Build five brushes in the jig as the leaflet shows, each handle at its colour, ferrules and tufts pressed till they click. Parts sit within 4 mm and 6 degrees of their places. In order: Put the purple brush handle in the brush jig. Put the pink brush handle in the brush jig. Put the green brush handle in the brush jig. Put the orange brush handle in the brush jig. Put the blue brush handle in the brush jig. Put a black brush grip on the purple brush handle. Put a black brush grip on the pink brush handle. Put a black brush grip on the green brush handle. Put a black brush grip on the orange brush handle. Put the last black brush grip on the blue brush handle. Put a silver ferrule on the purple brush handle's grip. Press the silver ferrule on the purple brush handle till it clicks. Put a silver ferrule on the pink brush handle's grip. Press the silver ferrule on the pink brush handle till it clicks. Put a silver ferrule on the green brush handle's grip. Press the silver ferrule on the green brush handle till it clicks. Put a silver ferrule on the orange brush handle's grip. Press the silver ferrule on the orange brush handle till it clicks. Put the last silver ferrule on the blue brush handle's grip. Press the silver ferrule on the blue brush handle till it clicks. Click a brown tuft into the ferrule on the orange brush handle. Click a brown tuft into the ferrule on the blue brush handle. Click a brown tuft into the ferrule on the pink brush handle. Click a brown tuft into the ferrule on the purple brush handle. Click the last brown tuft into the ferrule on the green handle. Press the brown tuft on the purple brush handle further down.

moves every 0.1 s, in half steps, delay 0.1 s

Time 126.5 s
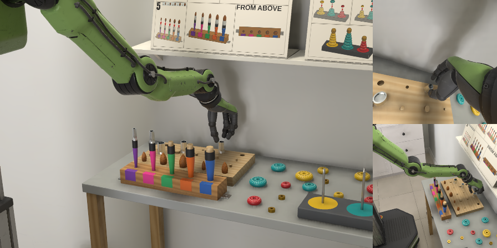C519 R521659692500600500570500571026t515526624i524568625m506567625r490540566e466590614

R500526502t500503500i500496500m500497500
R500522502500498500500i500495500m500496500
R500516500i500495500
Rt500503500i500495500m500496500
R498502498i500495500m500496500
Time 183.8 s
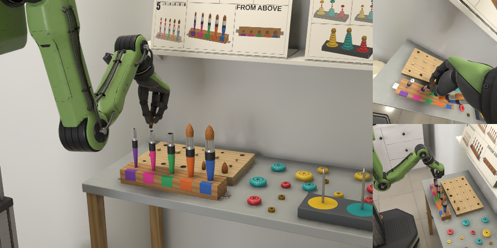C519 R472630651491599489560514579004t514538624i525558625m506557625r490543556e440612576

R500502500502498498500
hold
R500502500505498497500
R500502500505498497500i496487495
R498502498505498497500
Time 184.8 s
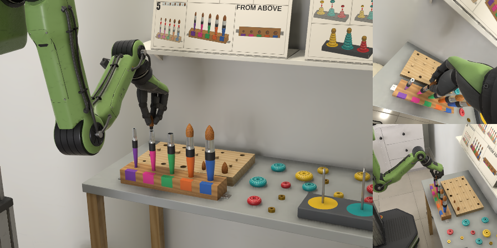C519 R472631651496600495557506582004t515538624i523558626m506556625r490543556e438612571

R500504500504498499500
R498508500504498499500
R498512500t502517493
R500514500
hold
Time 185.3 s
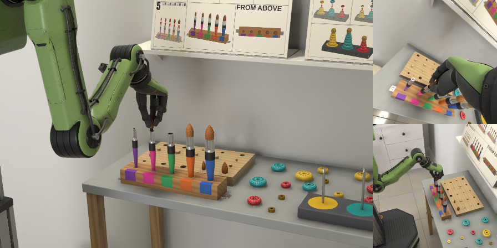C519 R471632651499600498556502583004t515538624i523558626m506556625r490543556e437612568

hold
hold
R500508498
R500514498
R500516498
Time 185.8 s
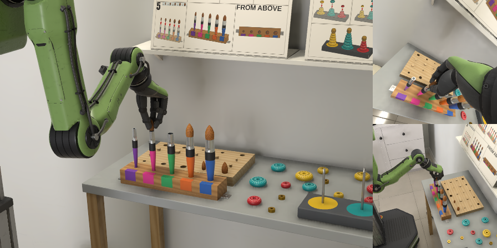C519 R472634651499600498556502583004t515538624i523558626m506556625r490543556e436612567

R498522498
hold
hold
R502510498
R502504498
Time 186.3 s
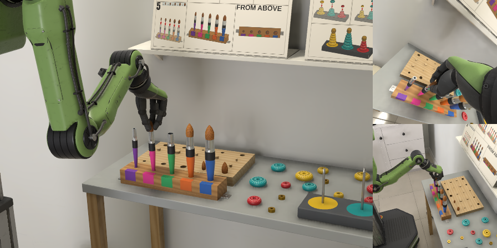C519 R471635651499600500556501583004t515538624i523558625m506555624r490543556e436612566

R502502498
R500504498498498500500
hold
hold
R500504500t501518494m500494497
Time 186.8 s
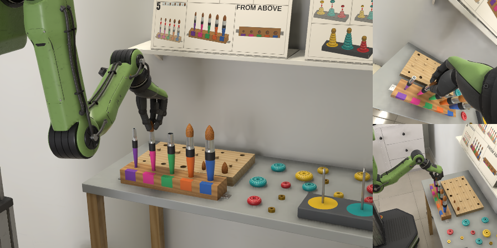C519 R472635651499600499555502583004t515538624i523558625m506556625r490543556e436612567

Rt501514496i499490497m500495498
R500502500t500505499i500497499m500498499
Rt500499500i500501500m500501500
Rt500498500i499502500m500502500
Rt500497500i499503500m500503500
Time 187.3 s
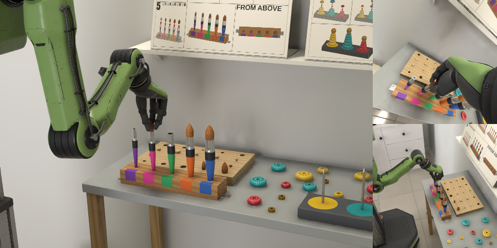C519 R471634651499600498555502583006t515537624i524559626m506556625r490543556e436612567

Rt500496500i499504500m500505500
R500498500t501493499i500506499m500508500r500499504
R500486500500502500500t501495500i501504500r500499505
R502472500500504500500i501502500m500503500r500499506
R512462504500506500500r500499505
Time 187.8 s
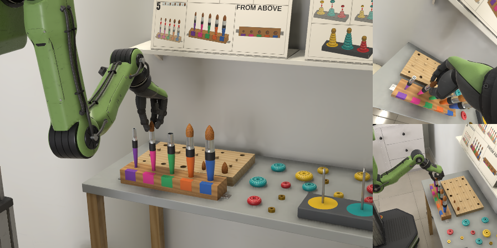C519 R471634651499600498555502583018t515531624i523564625m506563625r490542558e436612567

R523460507498510502500t500501500m501501501r500499505
R543480512495518503500t500505499i500497499m500499500r500499503
R564508517495526503500t500501500i500499500m500499500r500500502
R576538518493532505500t500503499i500498499
R580556519493534509500t500498500i500500501
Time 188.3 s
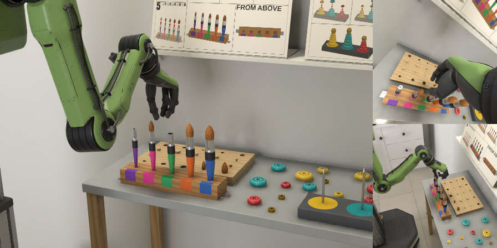C519 R480628653497600496567505574017t515532624i524563625m506564625r490540565e446611574

R576570516493534509500
R573578514493532509500t500498501
R567582511493528509500
R557578508495524507500i500500499
R544564504497516504500
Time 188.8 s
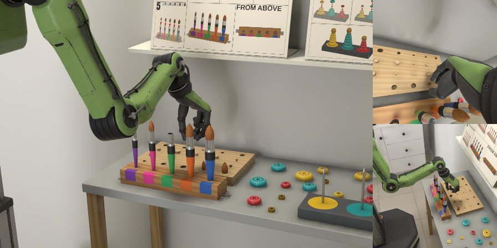C519 R500647658485598491585518550019t515530624i524564626m506564625r490541566e457607582

R528546502
R514528498500502500500
R506514497
hold
R502502500
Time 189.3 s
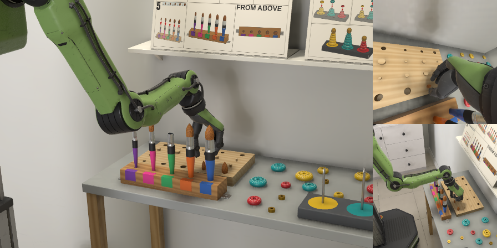C519 R507659658482598491588521543019t515530625i524564625m506564625r490541566e460605586

hold
hold
hold
R500514500500498500500
R500528502500496500500t500505500i500497501m500497501
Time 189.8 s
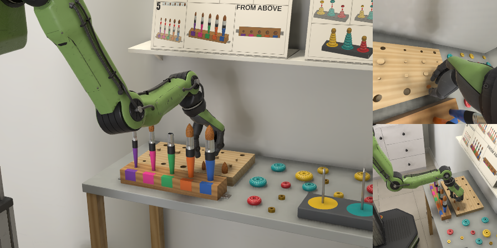C519 R507659658482598491588520543019t515530625i524564625m506564625r490541566e460605586

R500534502502494500500m500496501
R500532502502494498500t500505500i500495500m500495500
R498522500t500505500i500493500m500494500
Rt500505500i500493500m500494500
R500502498t500505500i500494500m500495500
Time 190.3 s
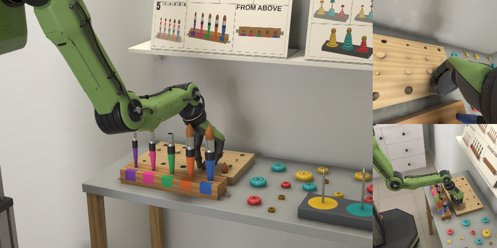C519 R507667659483598491586520547006t515536625i524557626m506558626r490541566e459605587

Rt500502499i500497499m500499499
R500500500t500508497i499496498m500497498r500500499
Rt501515494i498494497m500494496r500500497
R500498500t501513495i498495498m500494497
R500486500500502500500t501511496r500500497
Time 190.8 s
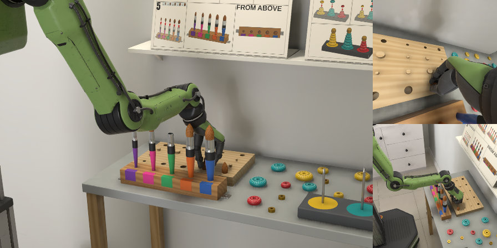C519 R507667659483598491586519547002t515539624i524554625m506556625r490541564e459605587

R498468502r500500497
R488448511i499494498
R477432519498494500500t501511496m500493497r500500497
R455426530498480500500t501512496r500501497
R437430536500470500500t502514495i498493497m499492496
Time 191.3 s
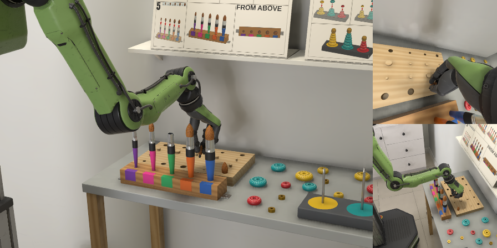C519 R504654661483598490585519549001t515539624i524554625m507556625r490541560e459605587

R427440530500466500500t502515495i498492497m499491496r500501497
R424448522498464502500t502515494
R421454514498464502500r500501498
R419458505500464500500
R418464495500464500500
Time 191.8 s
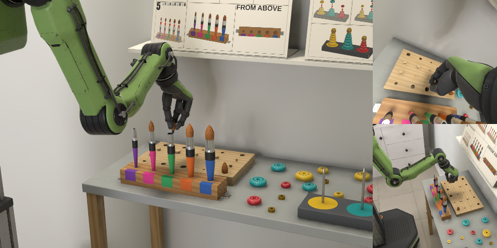C519 R484639667488598485564520574001t515539624i524554625m506556625r490542556e449608591

R417466487500464502500
R420470477500466502500
R427478472500470502500
R441486474500476502500
R459492478500482502500
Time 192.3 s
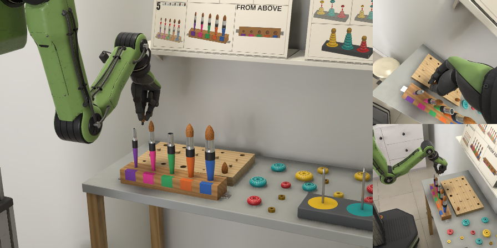C519 R464631661493598482538519591001t515539624i524554625m506556625r490543556e435611589

R478498487500490500500
R489502494500496502500
R494500497498498502500
R498500500
hold
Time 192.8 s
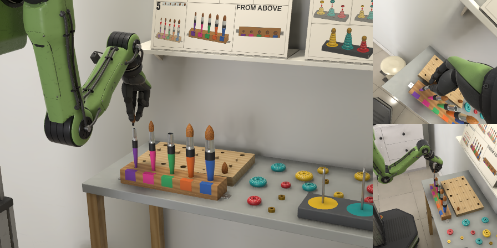C519 R459630658494598481531520593001t515539624i524554625m506556625r490543556e429612586

hold
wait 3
R500500498504502499500
R501500496508504497500
R499500494513504496500
R499500494513504494500
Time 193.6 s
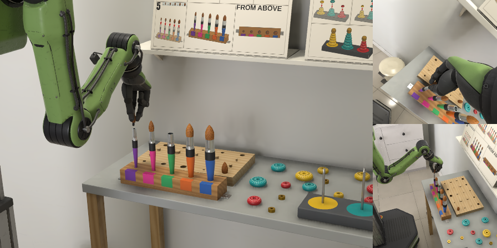C519 R459630658494599484533517593001t515539624i524554625m506556625r490543556e429612585

R499500496513502494500
R499500496513502494500
R499502496513504496500
R499500496513504496500
R500500498508502497500
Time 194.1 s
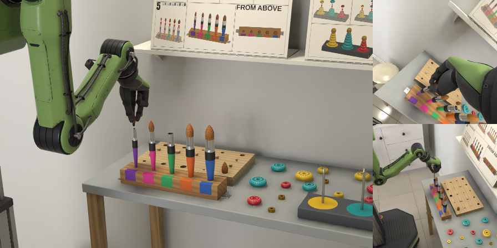C519 R459630658499600497536504593001t515539624i524554625m506556625r490543556e425613577

R500500498
R500500500
hold
hold
hold
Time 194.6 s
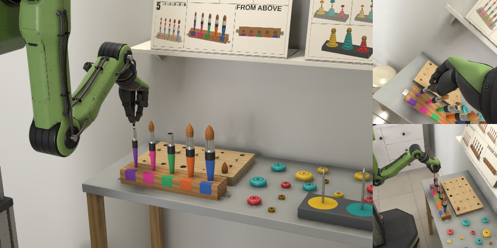C519 R459630657500600500537500593001t515539624i524554625m506556625r490543556e424613574

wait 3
R500508500
R502514500t502514495m499491495
R502516500
R500514500502500500500
R500508500t501515494m500494497
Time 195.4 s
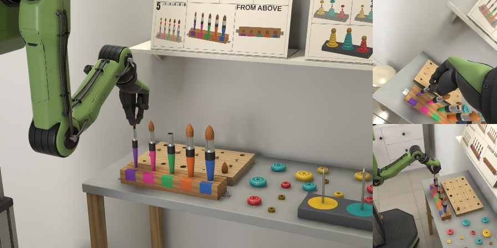C519 R459633657500600500537500593000t516540624i524554625m505555624r490543556e424613573

R500502500500500500500
R500500500
hold
R500502500
R498508500
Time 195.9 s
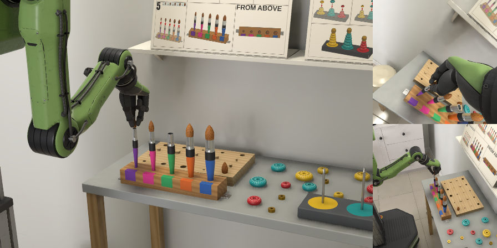C519 R459634657500600501537499593000t515540623i524554626m505554624r490543556e423613573

R496514499
R496516499
R496520497
R498520498
hold
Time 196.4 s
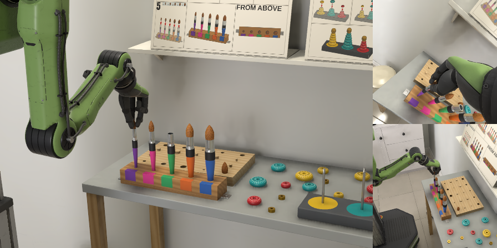C519 R459635658501600502537498593000t515540623i524554626m505555624r490543556e422613572

R500510498
R500502498
R500502500
hold
hold
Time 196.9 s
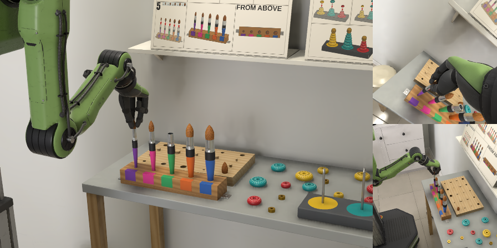C519 R459635657500600501537499593000t516541623i524554626m505555624r490543556e423613572

R498502498t501511496i498493497m500494498
Rt501508498i498495498m500496499
R498502500t500506498i498496498m501497499
R498502500500498500500t500504499m501498499
Rt500503499i499497499r500500501
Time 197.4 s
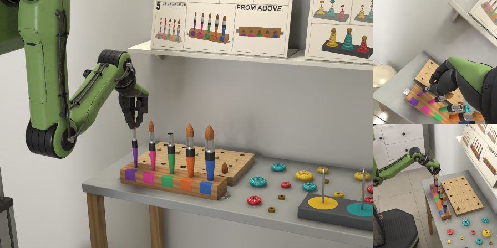C519 R458635657500600501537499593000t515540624i524555626m506555625r490543556e422613572

Rt500502499i499497499m500499499
R498500500t500501500i500499500m500499500
Rt499500500i500501500m500501500r500500499
R500500500t500498500i500502500m500502500r500500499
Rt500497500i500503500m500504500
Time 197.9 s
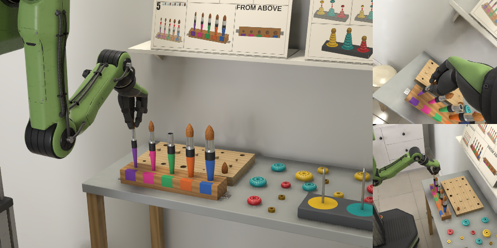C519 R458635657500600501536499593003t516538624i525557626m506556625r490543556e422613572

Rt500496500i500504500m500505501
Rt500494500i500506499m500507500r500498504
Ri499506499m500507501r500499505
Rt500496500m500506500r500500507
Ri498502500m501504501r500499506
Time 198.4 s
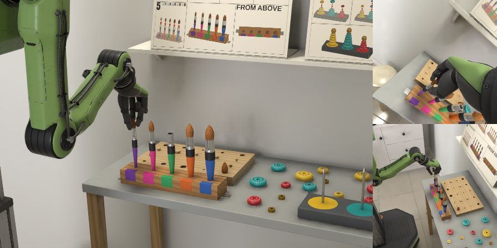C519 R458635657500600501536499593017t515532624i524565625m506564625r490541560e422613572

Rr500499505
Ri500498500m500498500
hold
hold
R500496500
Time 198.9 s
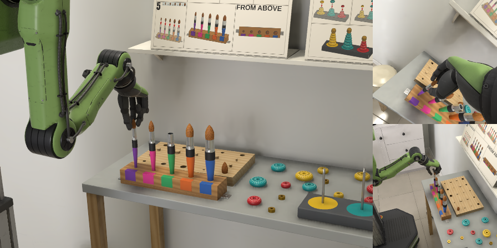C519 R458635657500600501536499593018t515531624i524564625m506564625r490540566e422613572

R502488502m500499500
R504476503
R511462506500502500500
R525454507498508500500t500496500i500503500m500503500
R553464513498518500500
